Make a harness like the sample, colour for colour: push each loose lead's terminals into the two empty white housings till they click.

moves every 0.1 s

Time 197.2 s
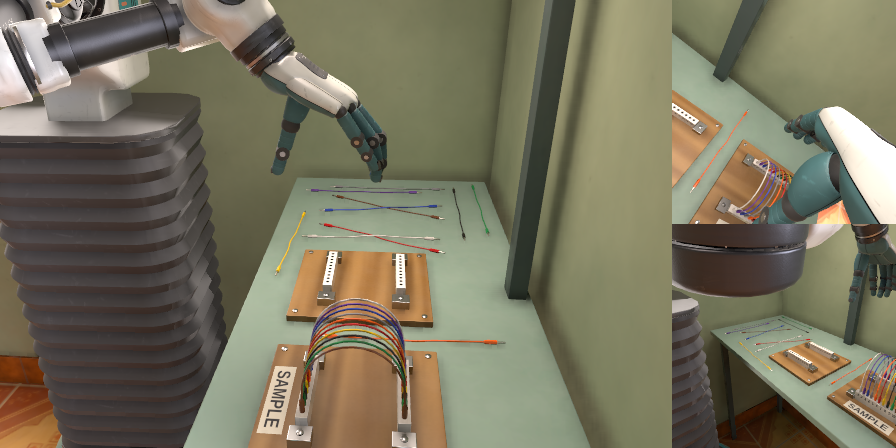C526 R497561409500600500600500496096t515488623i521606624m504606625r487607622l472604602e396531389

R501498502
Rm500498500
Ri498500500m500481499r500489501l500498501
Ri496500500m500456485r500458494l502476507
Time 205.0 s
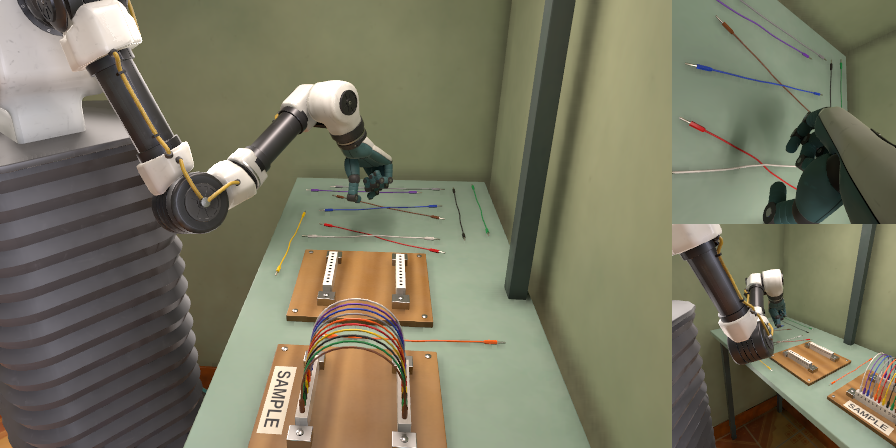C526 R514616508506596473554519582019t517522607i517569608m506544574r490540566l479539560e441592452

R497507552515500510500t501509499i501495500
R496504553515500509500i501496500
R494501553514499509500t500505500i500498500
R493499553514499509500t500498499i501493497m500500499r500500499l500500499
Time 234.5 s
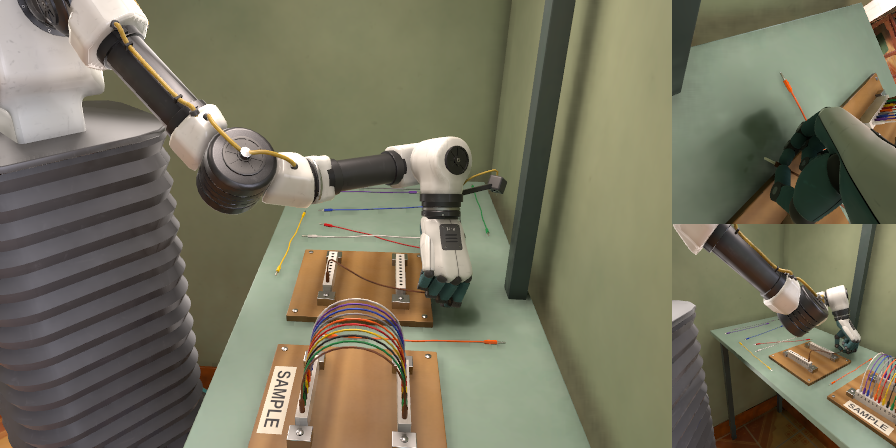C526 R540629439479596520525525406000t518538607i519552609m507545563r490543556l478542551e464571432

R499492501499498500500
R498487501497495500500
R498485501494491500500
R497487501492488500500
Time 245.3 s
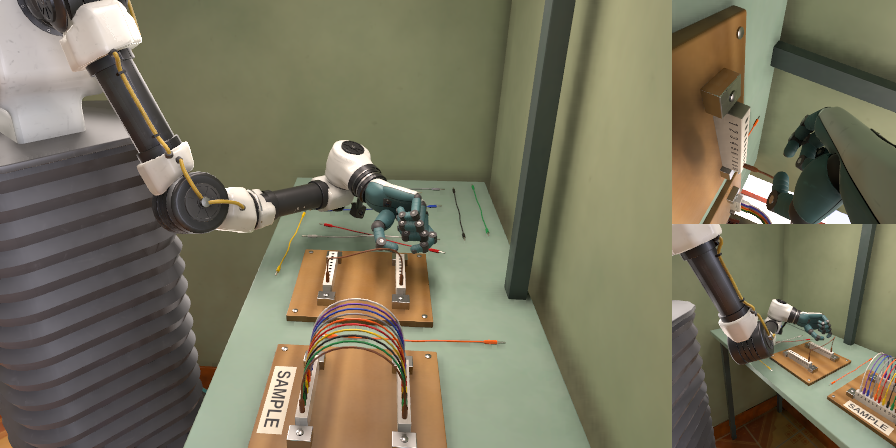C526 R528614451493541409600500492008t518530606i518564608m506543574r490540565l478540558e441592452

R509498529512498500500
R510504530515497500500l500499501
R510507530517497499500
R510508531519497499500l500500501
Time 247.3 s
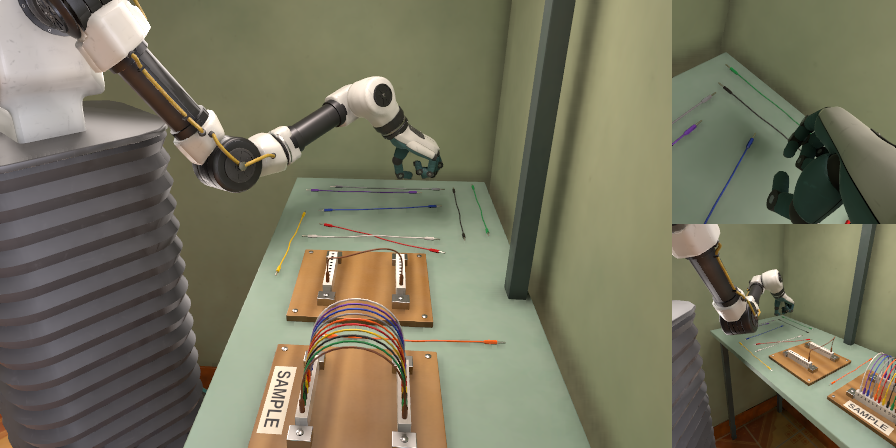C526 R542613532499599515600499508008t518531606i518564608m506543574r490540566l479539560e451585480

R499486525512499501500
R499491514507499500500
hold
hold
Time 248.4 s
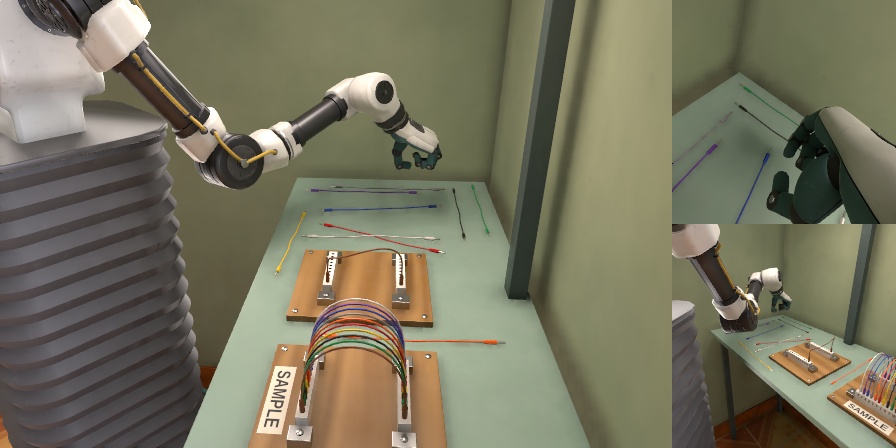C526 R542611537499597523600499510008t518531606i518564608m506543574r490540566l479539560e452584482

hold
hold
B505501500
B514502499
B524502499
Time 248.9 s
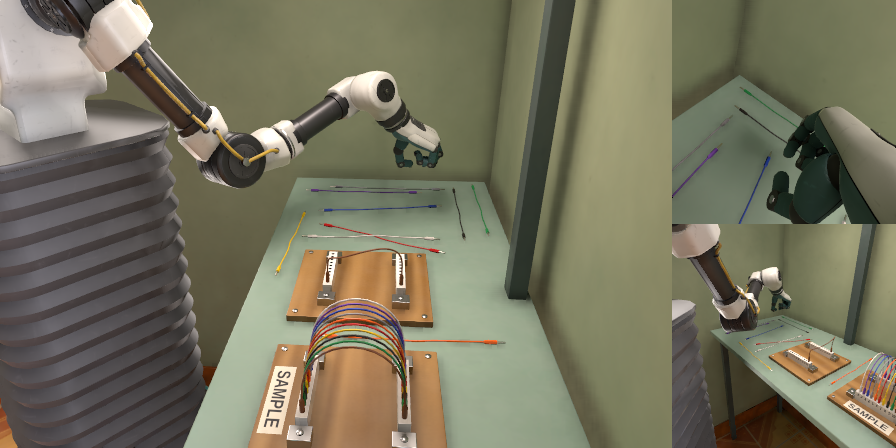C526 R544610539499597524600499509008t518531606i518564608m506543574r490540566l479539560e453584484

B533503499
B539504499
B542505498
B542504498
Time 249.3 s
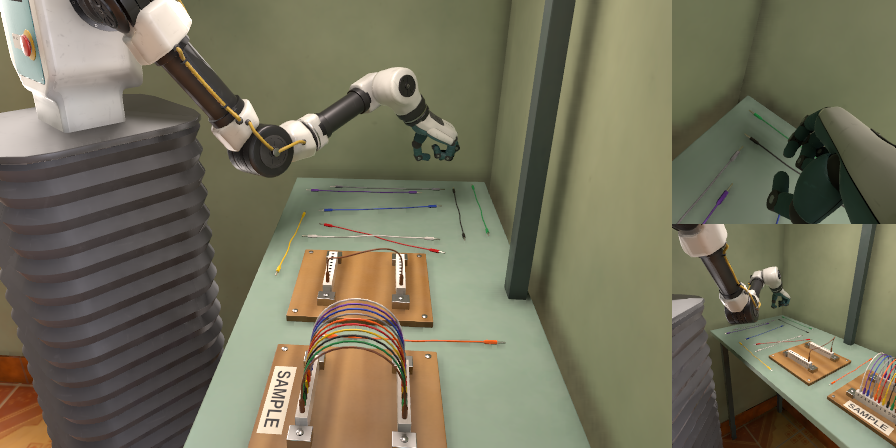C526 R556611553499597523600499509008t518531606i518564608m506543574r490540566l479539560e464584496

B541504498
B537504498
B531503499
B522502499
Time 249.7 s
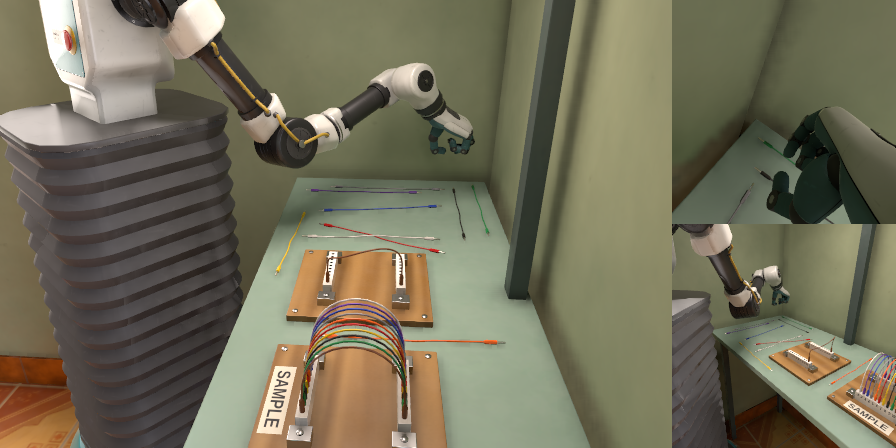C526 R565611562499597523600499508008t518531606i518564608m506543574r490540566l479539560e474585508

B512502499
hold
hold
hold
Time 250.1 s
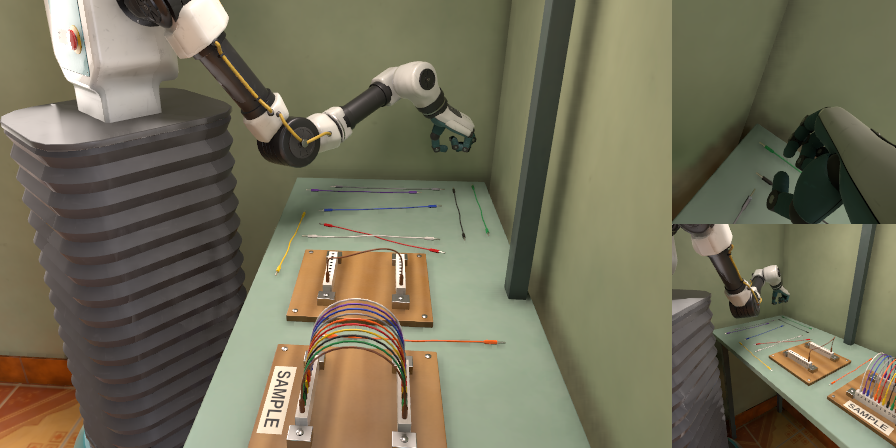C526 R566610564499597523600499508008t518531606i518564608m506543574r490540566l479539560e476585510

hold
hold
hold
hold
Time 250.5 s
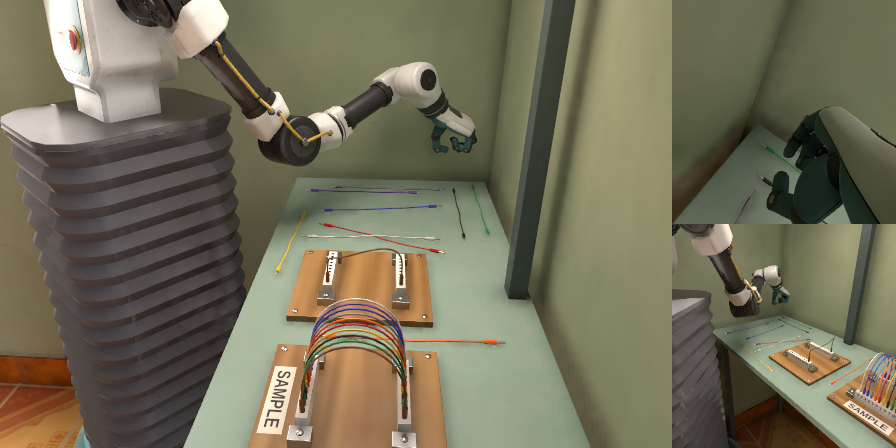C526 R567611564499597523600499508008t518531606i518564608m506543574r490540566l479539560e476584511

hold
hold
hold
hold
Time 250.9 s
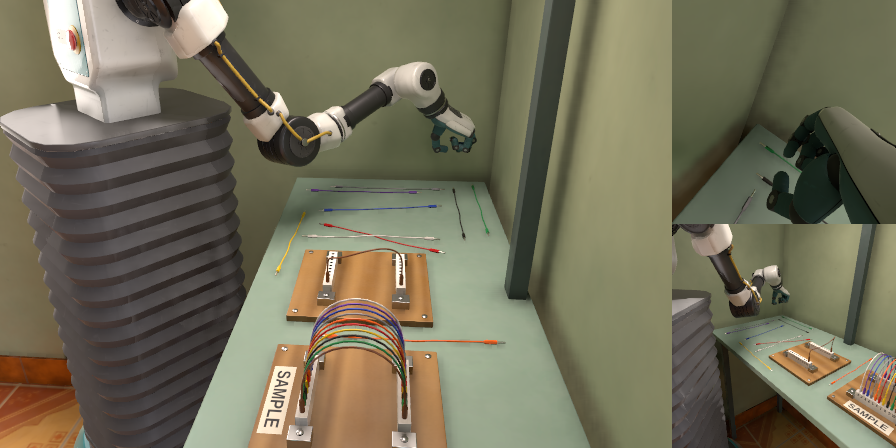C526 R567611564499597523600499508008t518531606i518564608m506543574r490540566l479539560e476584510

R504498500499498500500
R510499500499497500500
R522505498499498500500
R531512496
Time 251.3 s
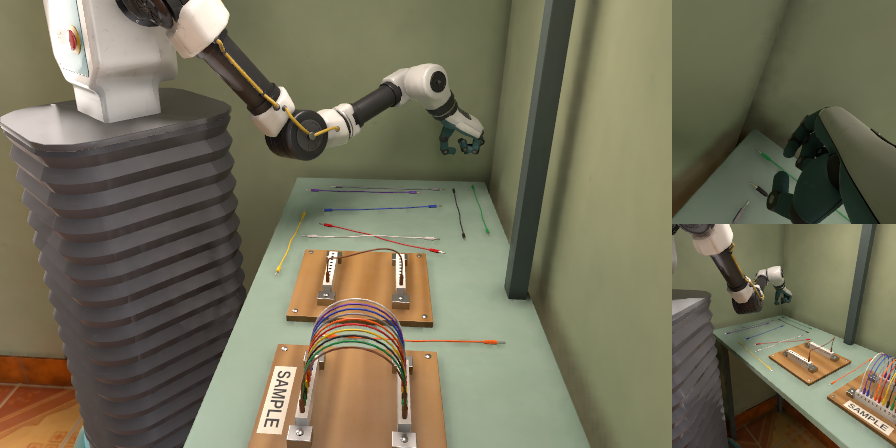C526 R572612564498598522599499511008t518531606i518564608m506543574r490540566l479539560e480582511

R531520494500501500500
R524525494500503500500
R514525496
R505520498
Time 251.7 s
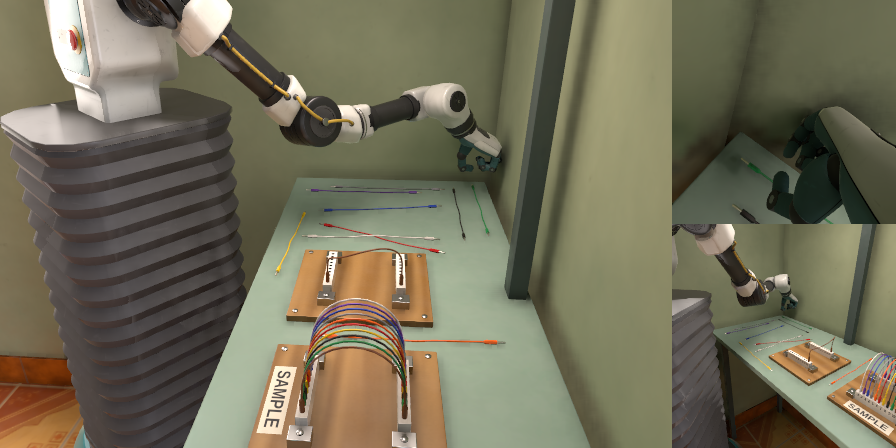C526 R582623562498598522600500509007t518531606i518562608m506543574r490540566l479539560e486576514

R500510499
R499504499
Ri500501500
hold
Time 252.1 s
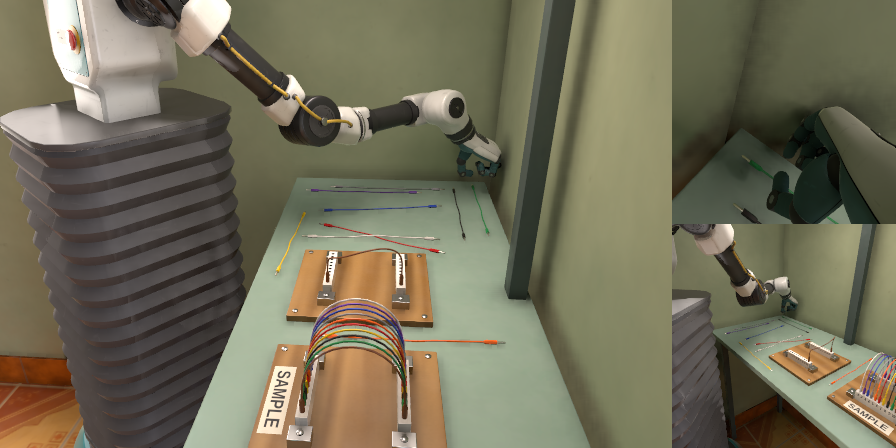C526 R582625562499598522600499509007t518531606i518562608m506543574r490540566l479539560e486576514

Ri500502500
R500500500501503501500
R501504502503508501500
R502508504504512501500
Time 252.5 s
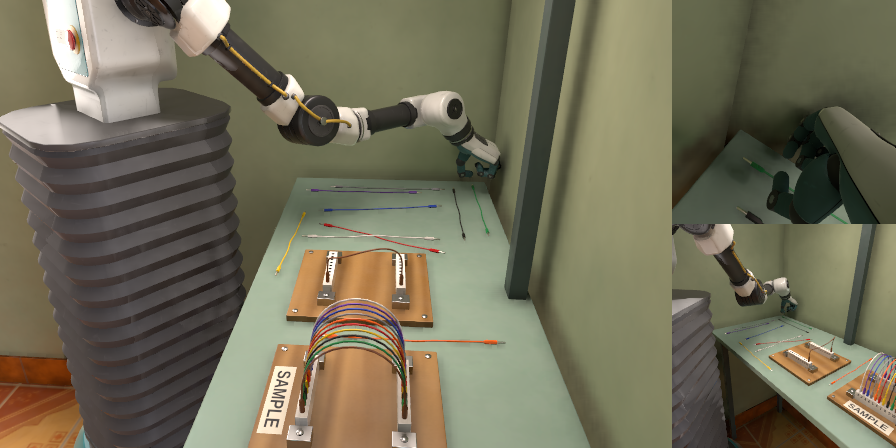C526 R583626563500597524600499502007t518531606i518562607m506543574r490540566l479539560e485576515

R502512506505515501500
R502513507505516501500
R502514509505516500500i499504501
R501512509505513500500
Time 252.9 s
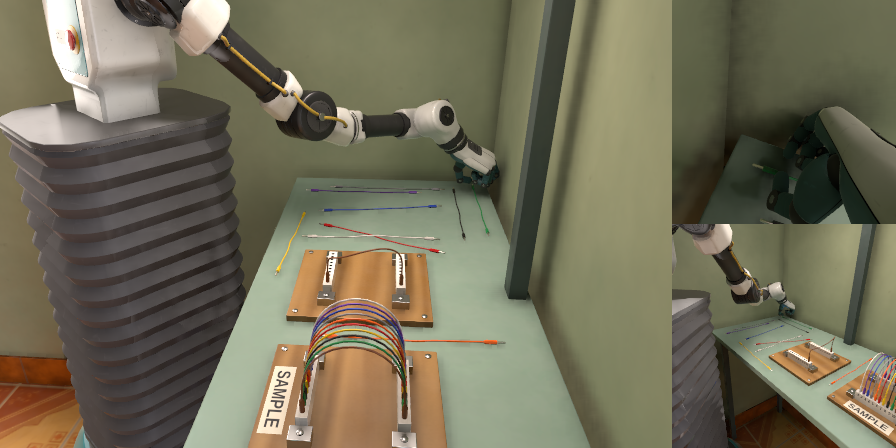C526 R583632566507595530598499480007t518531606i518562608m506543574r490540566l479539560e484575520

R500512507504509501500i499505501
R499509505503505501500
R499507503
R499504501
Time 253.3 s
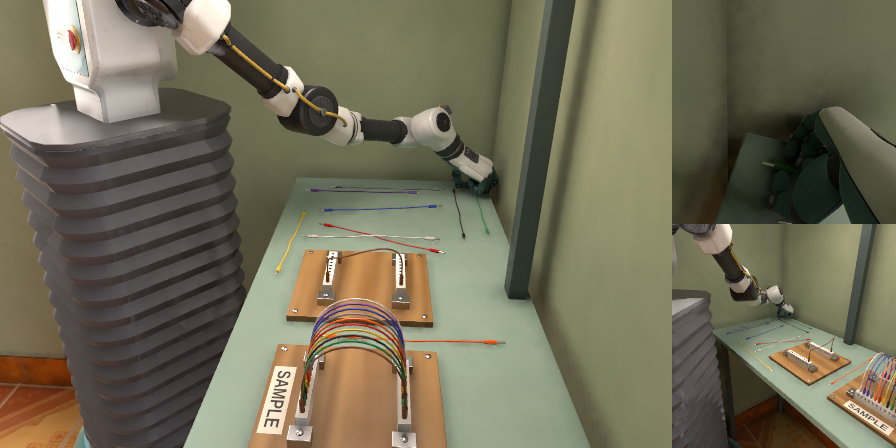C526 R583636568509594533597500474008t518531606i518564608m506543574r490540566l479539560e485573523

hold
R499501500500500501500
Ri499501501
Rt500499501
Rt500504501i500496501
Ri501495500
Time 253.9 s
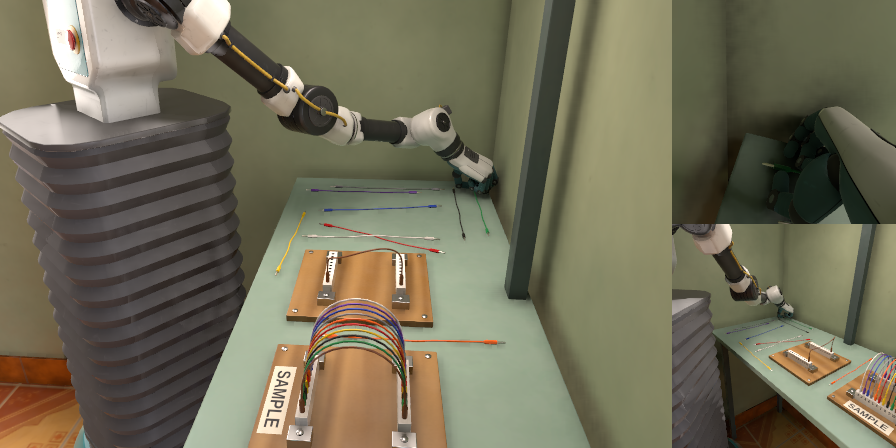C526 R584636568510594533596499474006t518532606i518563608m506543574r490540566l479539560e485573523

Ri501495500
Ri501495500
Ri500495500
Rt499502500i500495500
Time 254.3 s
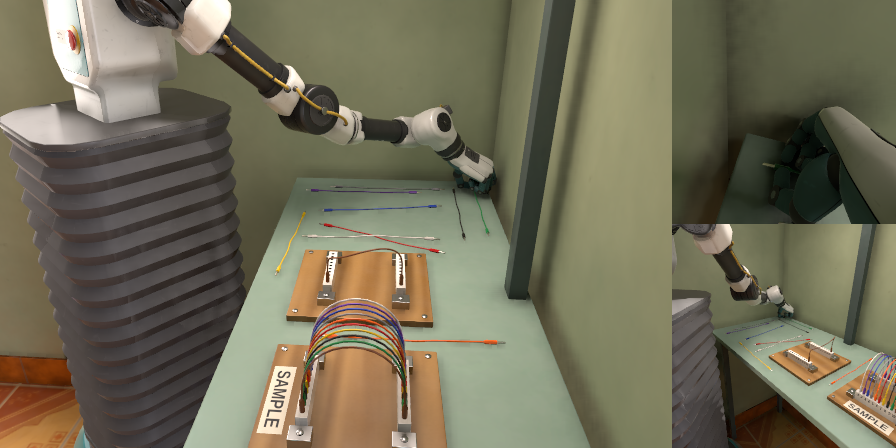C526 R584636568509594533597500474000t518535606i519556608m506543574r490540566l479539560e485572523

Rt500502500i501495500
Rt500503500i501495500
Rt500503500
Rt500502498i500497498l500500499
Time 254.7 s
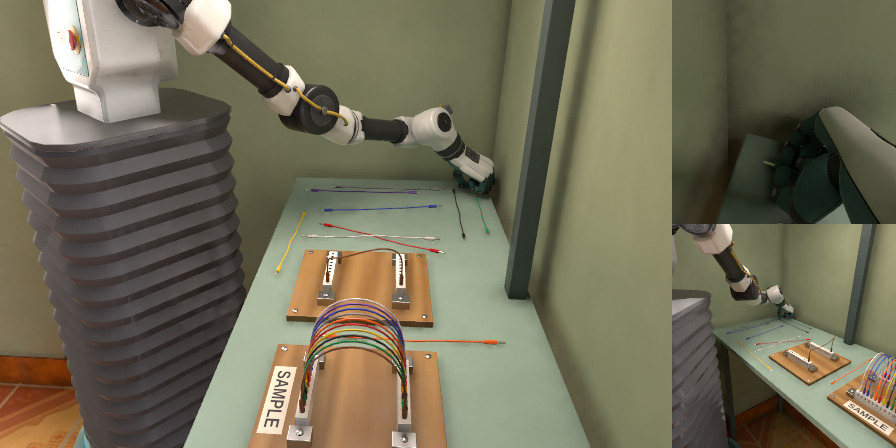C526 R584636568509594533597500474000t518536606i519553608m506543574r490540566l479539560e485572523

Rt501512493i502489492m500500498r500500498l500500498
Rt502520486i504482485m500500497r500500497l501500497
Rt503522485i505480484m500500497
R497497500t503523485i505479484m500500497r500500497l501501497
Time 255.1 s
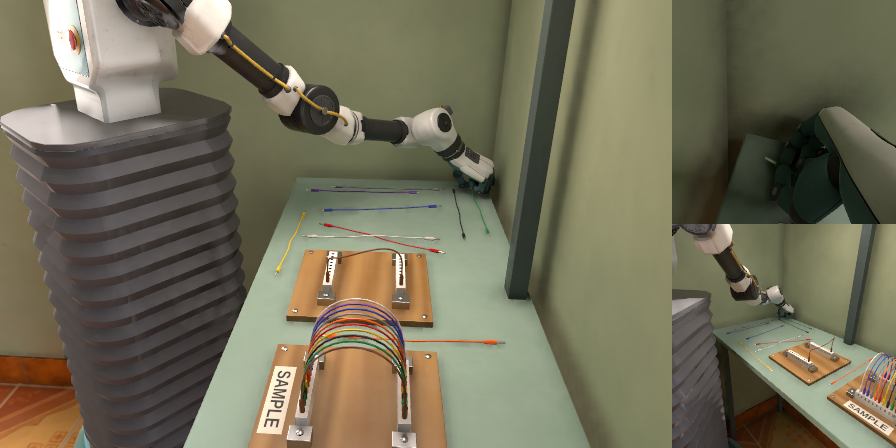C526 R584636568509594533597500474000t518537605i519552607m506543571r490540563l479539557e485572523

R497493500m500500497r500500497
R498489500i505479483m500500497l500500498
R499486500t502519487i504482485m500500497r500500497l500500498
R499490500t501515491i503485489m500500497l500500498
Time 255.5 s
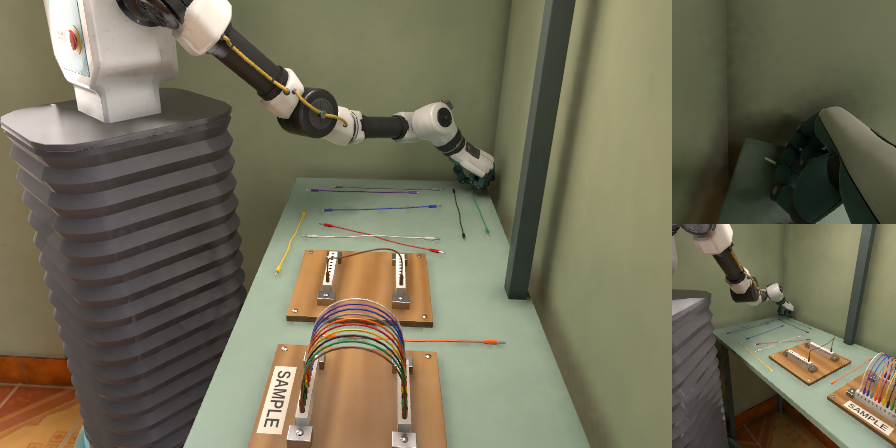C526 R584632568509594533597500474000t518538606i519552608m506543567r491540559l479540554e484574522

Rt501510494i503489492m500500497r499501497l500501498
R498497500i502489492m500500497r499501497l500501498
Rm500500497l500501498
hold
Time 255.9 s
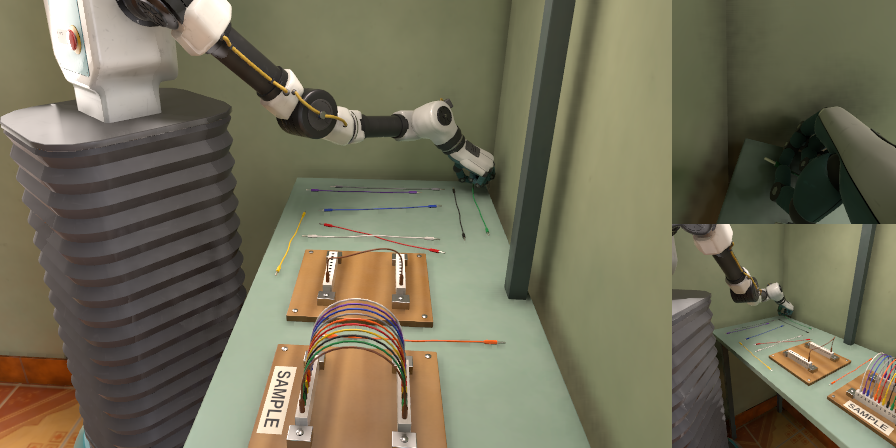C526 R583632568509594533597500474000t518537606i519552608m506544563r490541556l478541551e484574522

Rm500501499r500502499l500501499
hold
R499498500
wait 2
R497488500499498499500
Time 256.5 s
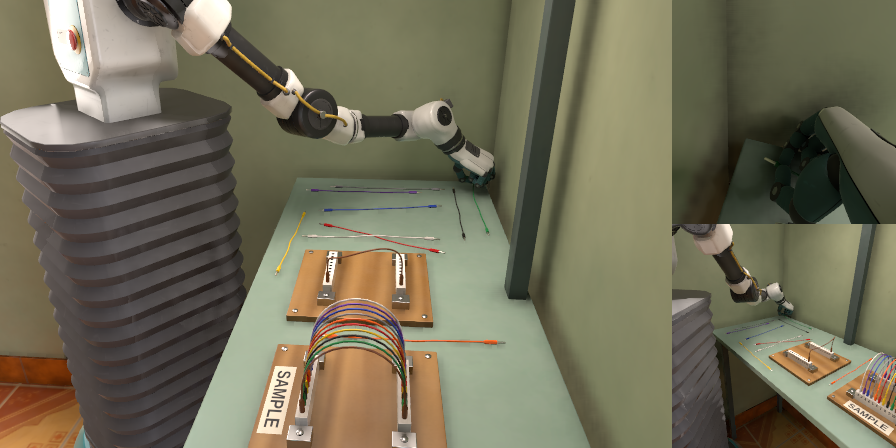C526 R584632568509594533597500474000t518537606i520552608m506544563r490543556l478542551e484574522

R496479500498496497500
R492474500495493495500
R488475499493490493500
R485476498492487492500
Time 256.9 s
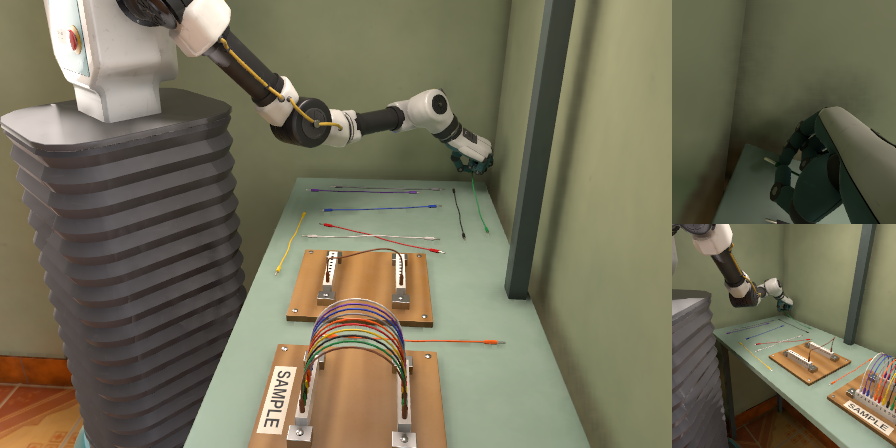C526 R581623568512595528598493483000t518537606i520552608m506544563r490543556l478542551e480579519

R483478496491487491500t501511493i502488491m500501500
R483478494490486490500t501514492i503486490
R484480493489486490500t501511493i502488491
R489482492489487490500t501511494i502489492
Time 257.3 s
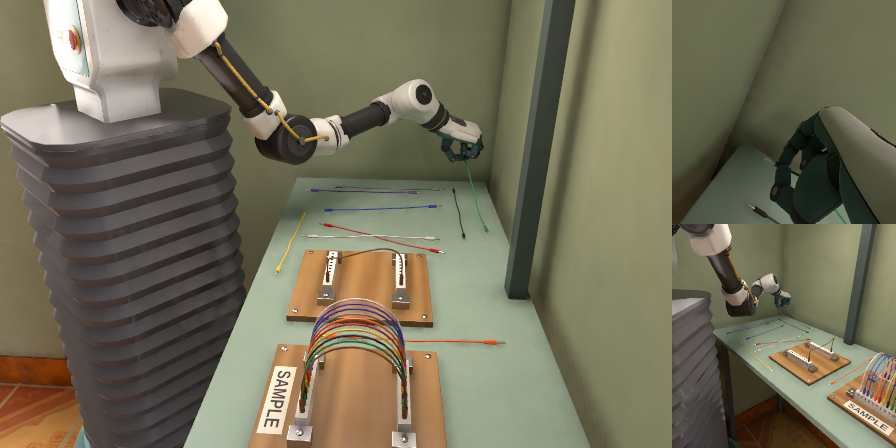C526 R575615565520596518598479505000t518537606i519552608m506545563r490543556l478542551e473585513

R494485492489488491500t501510494
R501487492488487491500
R505489492487487491500
R508489492487488491500
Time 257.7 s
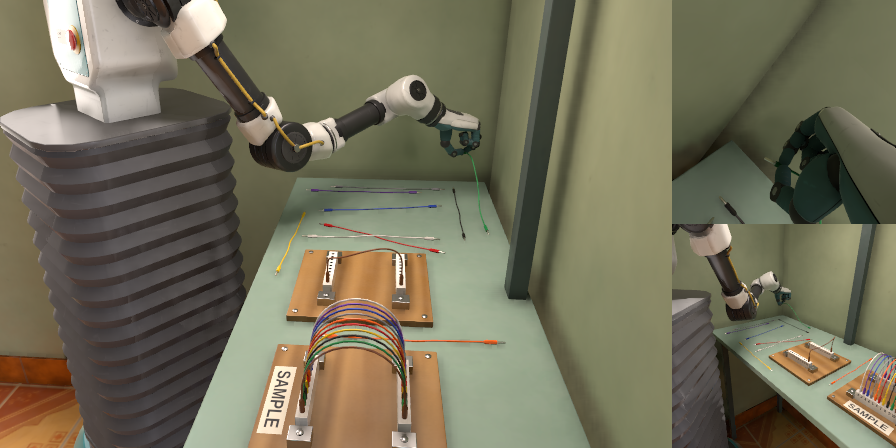C526 R576610561530595506591469526000t518537606i520552608m506545563r490543556l478542551e472587510

R508490492487488491500
R508489492487488490500
R508489491487489490500
R508488491487489490500
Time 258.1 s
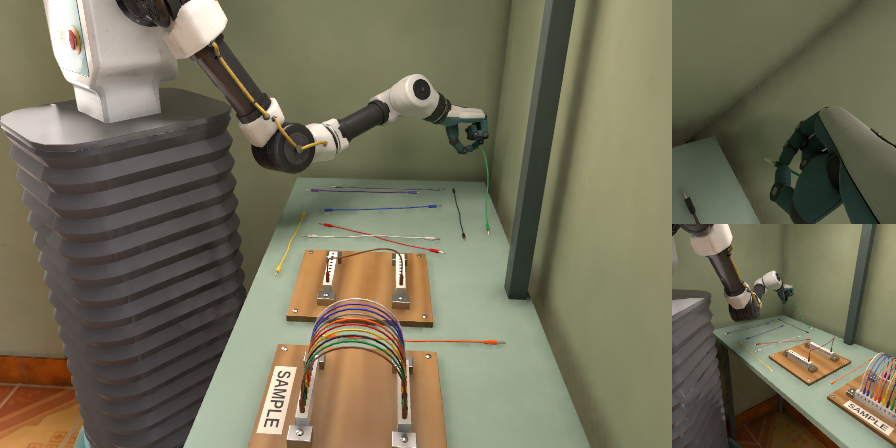C526 R579607558541591496582465545000t518537606i520552608m506545563r490543556l478542551e473587507

R507488491486490490500
R506488490486490490500
R506487488485490490500
R504486486485491490500
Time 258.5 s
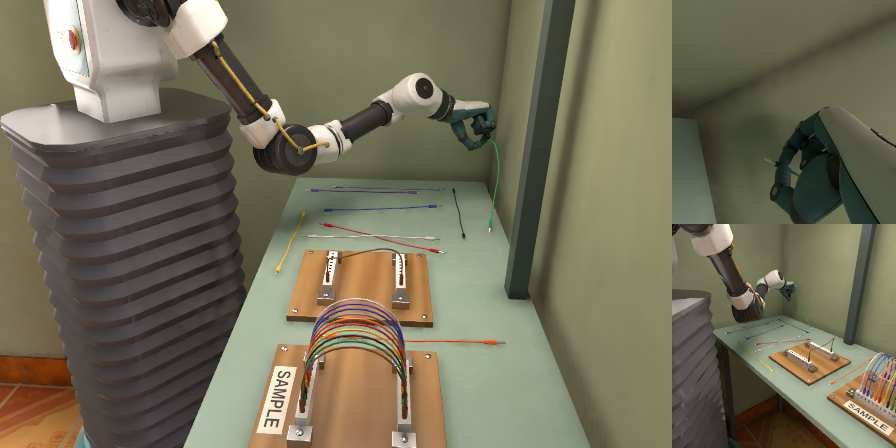C526 R584602553556581484568466565000t518537606i520552608m506545563r490543556l478542551e475587503

R502485484485492491500
R500486483484492491500
R500485483484493491500
R499484484484493490500
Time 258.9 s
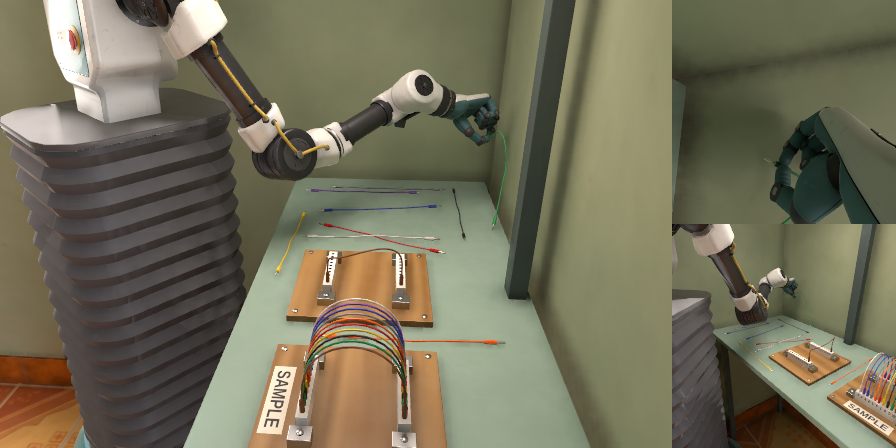C526 R585596546568568475556474579000t518537606i520552608m506545563r490543556l478542551e475588498

R499484485484493490500
R498483486484493490500
R498483487484493491500
R497482487484493491500
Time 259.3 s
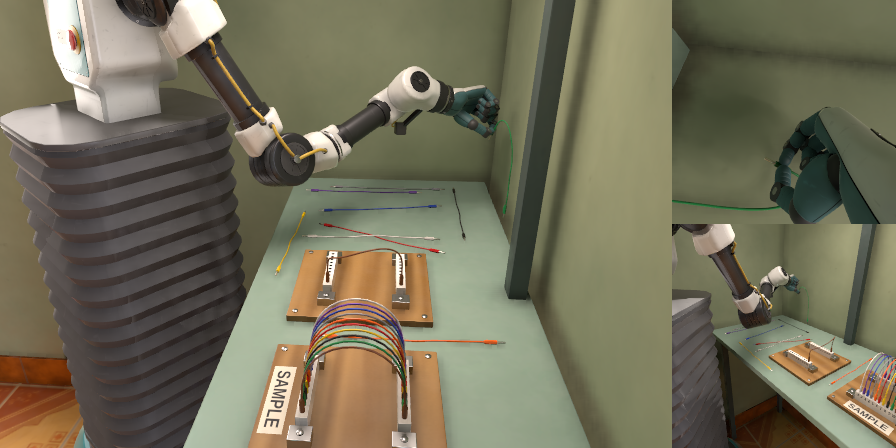C526 R585589539580551468544486589000t518537606i520552608m506545563r490543556l478542551e474588492

R496483487484493491500
R496482489483494491500
R496482490483494491500
R495482490484494491500
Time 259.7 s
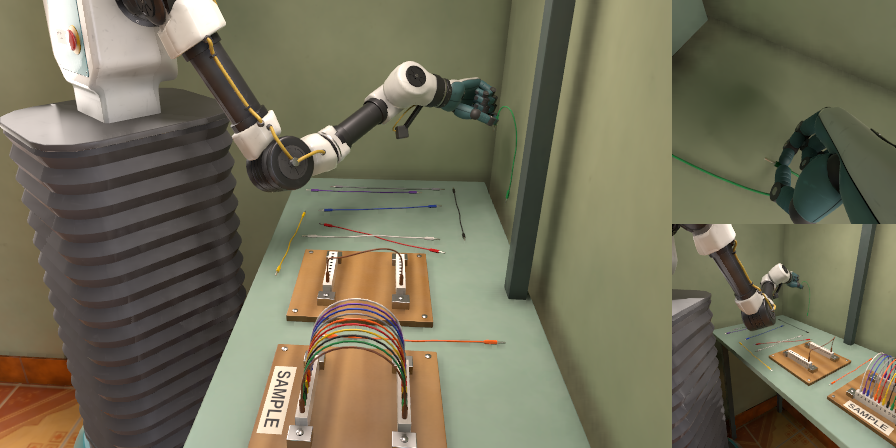C526 R585582535588533466535503594000t518537606i520552608m506545563r490543556l478542551e474588486

R493483489485494491500
R492484485486497493500
R490487480488500496500
R487491471490504500500
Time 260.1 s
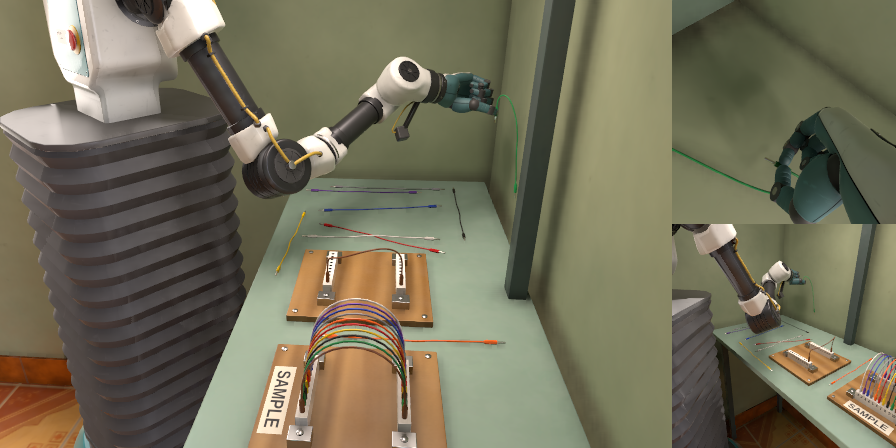C526 R582576528592518466531518593000t518537606i520552608m506545563r490543556l478542551e473588478

R483495462493509504500
R481496458497512506500
R480496460500514506500t501512493i503487489
R480493469503514505500t501515492i503485488
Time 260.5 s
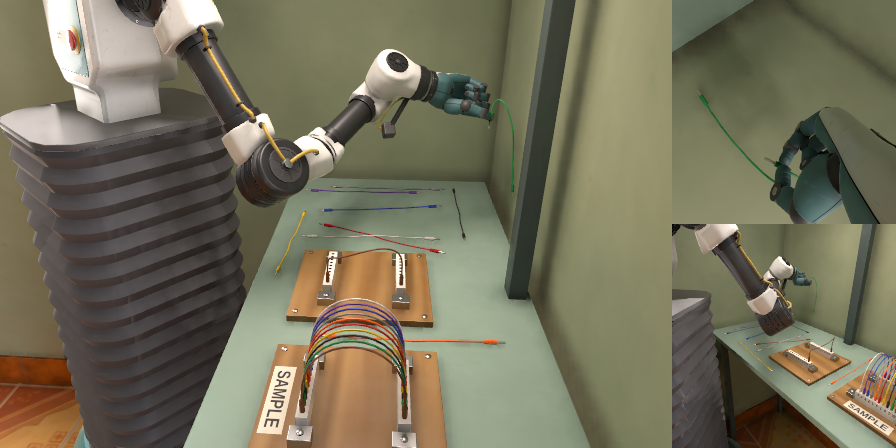C526 R575575512585521452542526587000t518537606i519552608m506545563r490543556l478542551e473584463

R481490480507513505500t502517490i504483486
R482486493512510504500t503519488i505481484
R484484502516508503500t503521486i505479482
R484483508518507504500t502518489i504482485m500500499
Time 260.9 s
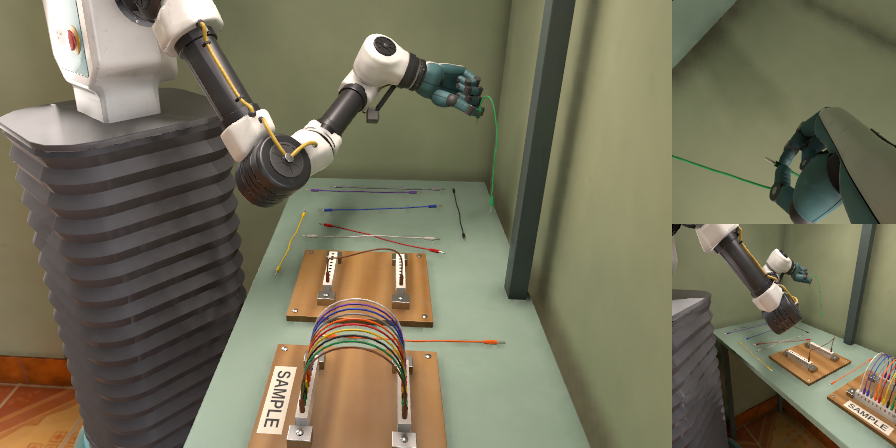C526 R567571507576534445553516583000t518538606i519552608m506545563r490543556l478542551e474581458

R484482510518506504500t501513493i503486489m500500498r500501499l500500499
R486484510515505503500t500509495i502489491m500500499
R488488507511504502500
R493493504506502501500m500500501
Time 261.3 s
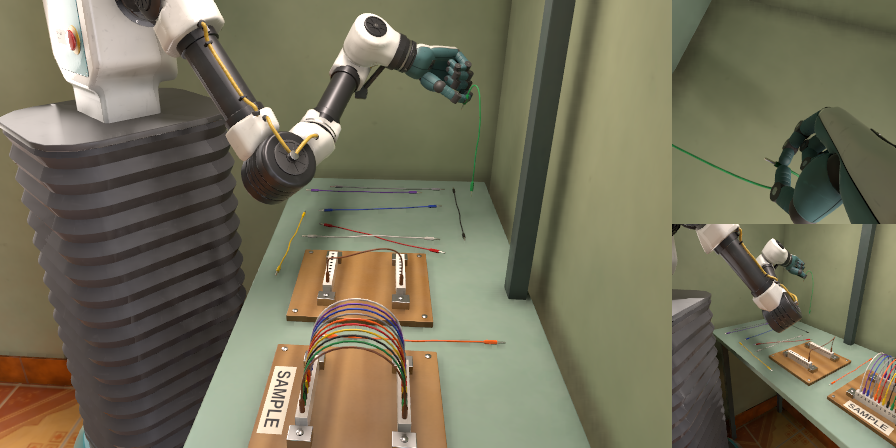C526 R562566510570549448559501581000t518537606i520552608m506545561r490544555l478542550e476581461

hold
hold
R499499501500500500500
hold
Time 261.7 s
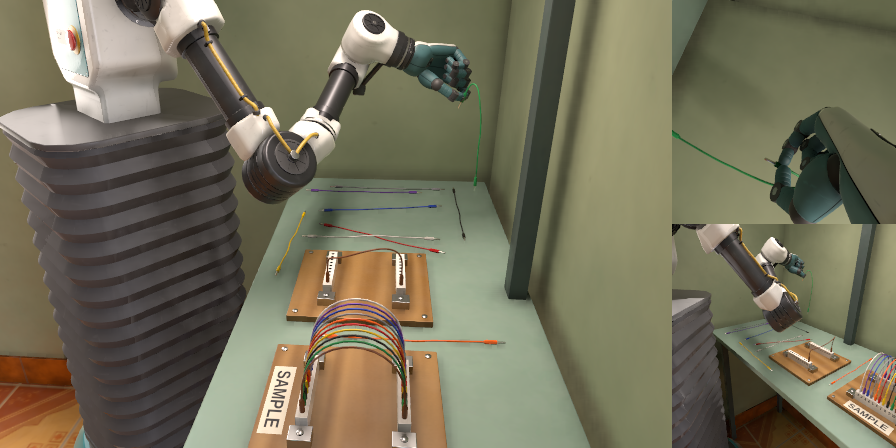C526 R561565510570550449559499581000t518537606i520552608m506545562r490544555l478542550e476580460

B500500499
B500500490
B500499473
B500499455
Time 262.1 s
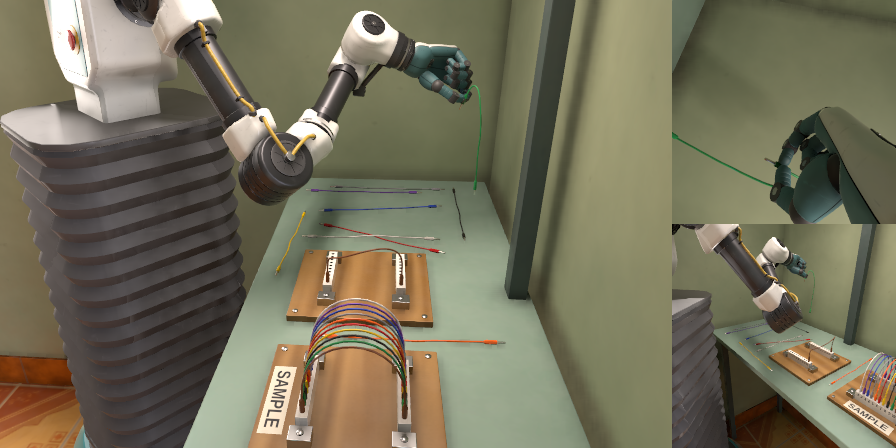C526 R561565505568550447562499578000t518537606i520552608m506545562r490544555l478542550e474580458

R499498500 B500499445
B500499442
B500499447
B500499459
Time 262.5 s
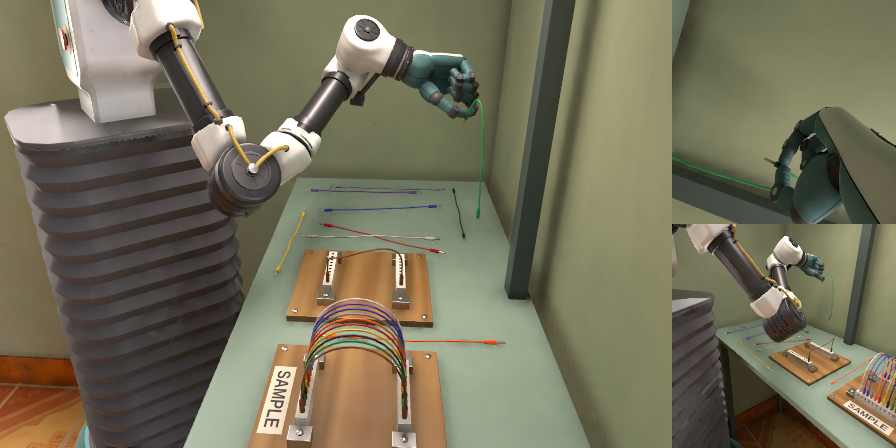C526 R556565477558551436574499567000t518537606i520552608m506545562r490544555l478542550e463580446

B500500477
hold
hold
hold
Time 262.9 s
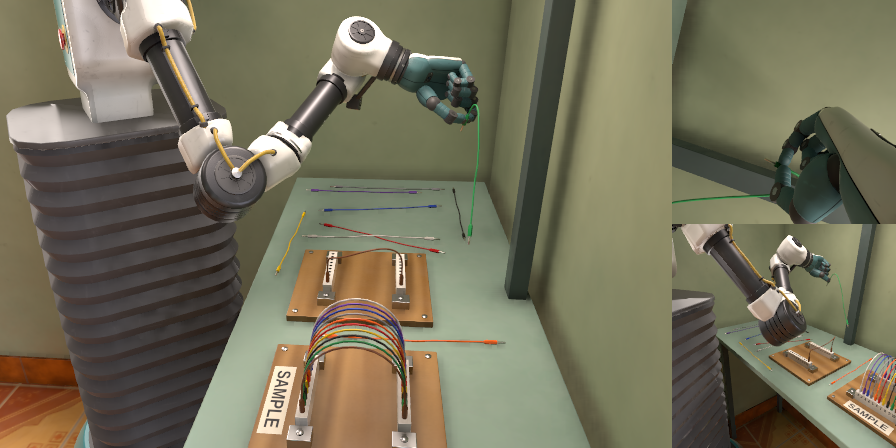C526 R554565471555550434577499564000t518537606i520552608m506545562r490544555l478542550e460580443

hold
hold
hold
hold
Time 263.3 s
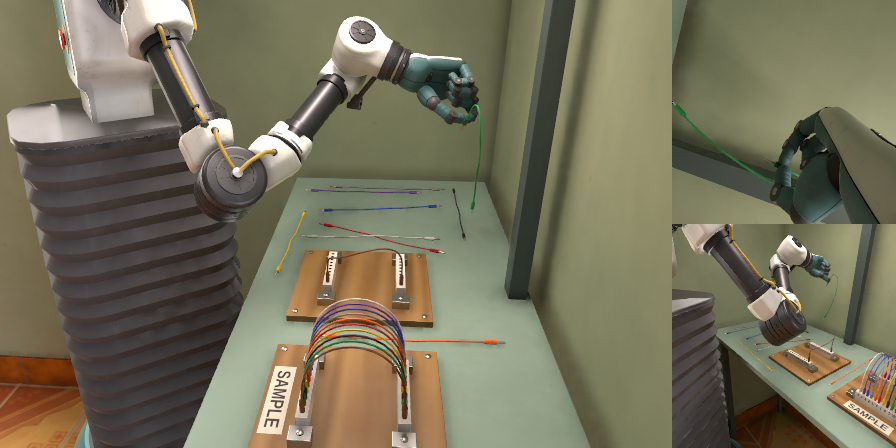C526 R554565471555551434577499564000t518537606i520552608m506545562r490544555l478542550e460580443

hold
R499514501
R498530500
R495544499t502511495i502488491r500500501l501500501
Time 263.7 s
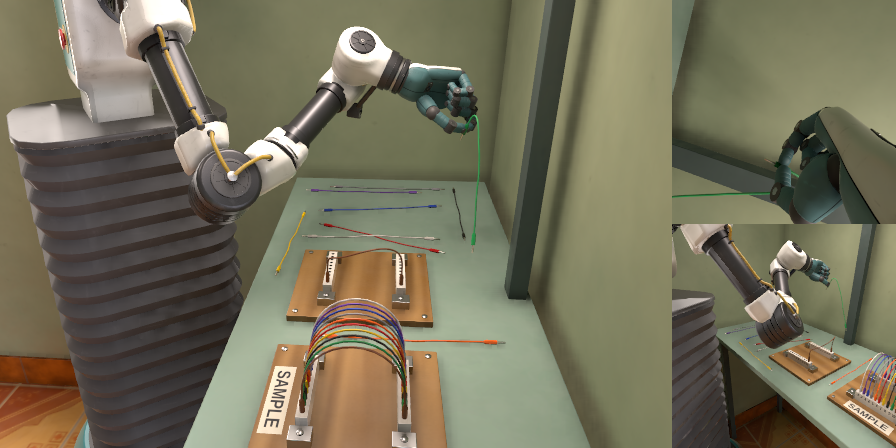C526 R554571471555551434577500564000t518537606i520552608m506545562r490544555l478542550e456582443

R491548498t502510495i502489491
R483549496499501500500
R476545492498502500500
R469538488498504500500t501510495
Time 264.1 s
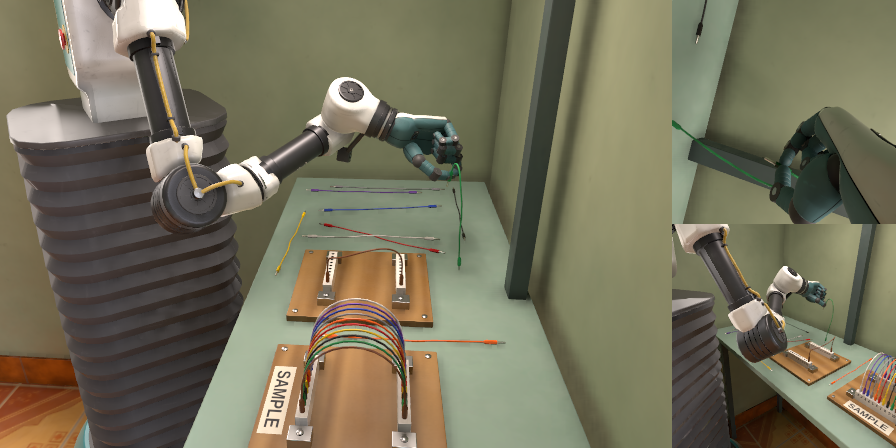C526 R548591469554550432578500563000t518537606i519552608m506545562r490544556l478542551e441587443

R463532484498506500500t501511494i503488491
R457526482498507499500t501511495
R454521481498507498500t501511494
R452516481498506498500t502514493i504486489
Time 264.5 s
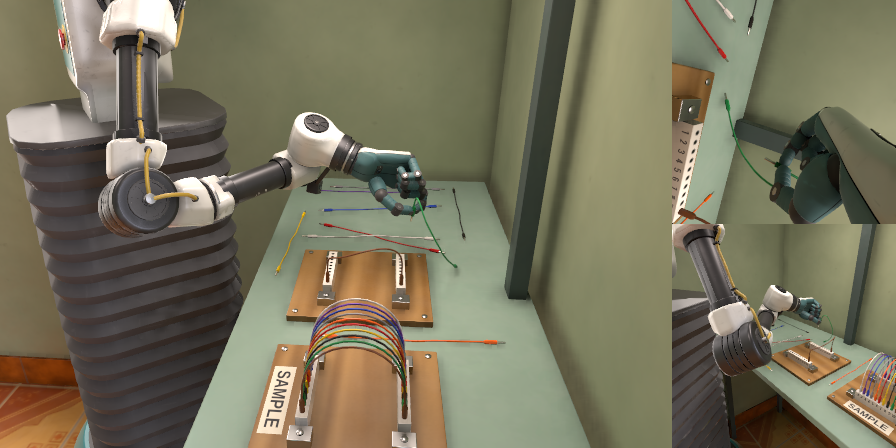C526 R531603461549547427583501556000t518537606i519552608m506545562r490544556l478542551e424585437

R451512482498506498500t501511494i503488491
R449509485497506498500t502514493i504486489
R448505488497505497500t502516491i504484487
R450502491497504497500t502518489i504482485
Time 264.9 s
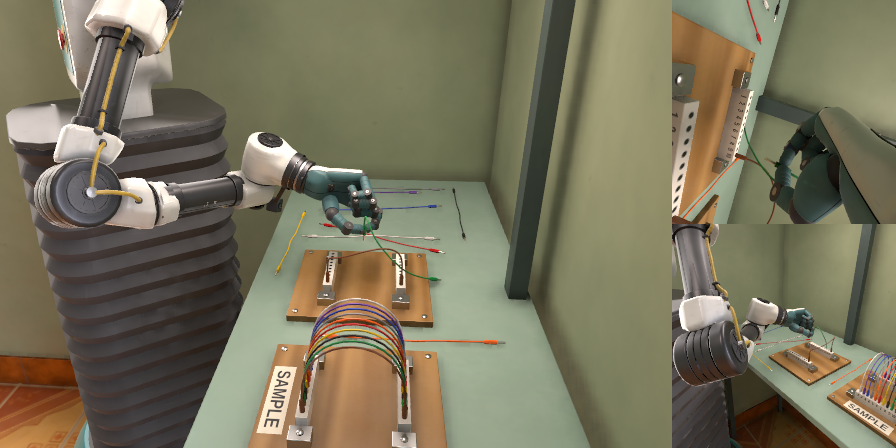C526 R510607454545543422587499549000t518537606i519552608m506545562r490544556l478542551e406578432

R455500492497503497500t503520487i505481483
R468504493495502497500t503523485i505479481
R481510493493500497500
R494516493493498498500t503521486i505480482
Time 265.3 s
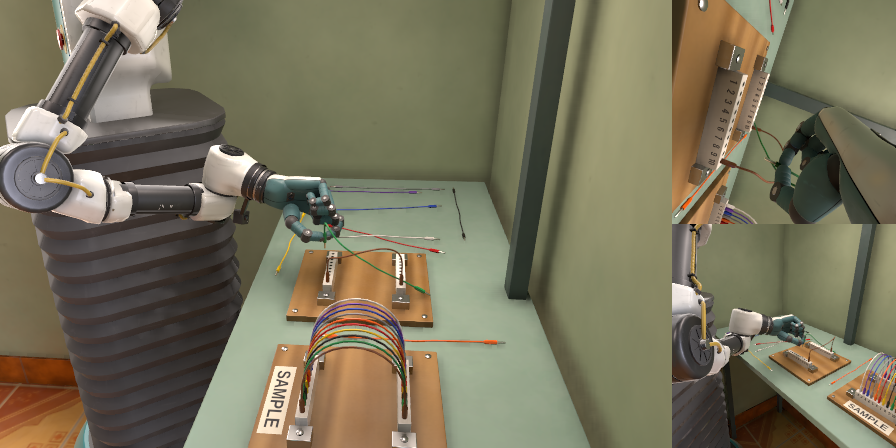C526 R496609450545536418588498547000t518538606i519552608m506545562r490544556l478542551e393572432

R503520493494498499500t502517490i504483486m500500499r499500499l500500499
R507520494496498499500t501512493i503486489r499501498
R506517495497499499500t501509495i503489491r500500499
R503511497
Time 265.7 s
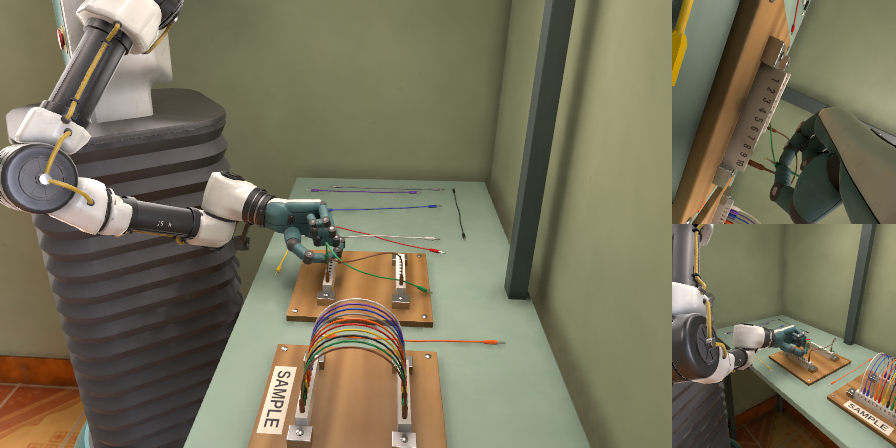C526 R497617447548529417587499550000t518537606i519552608m506545561r490544555l478542550e395573431

R501507500m500500501l500500501
R501503501
R501501501
hold
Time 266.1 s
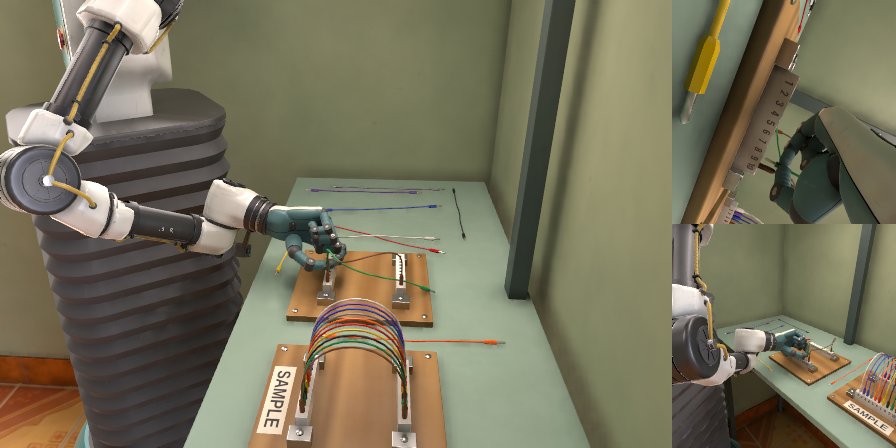C526 R498619447548529417587500550000t518537606i519552608m506545562r490543555l477542550e396573431

hold
hold
hold
hold
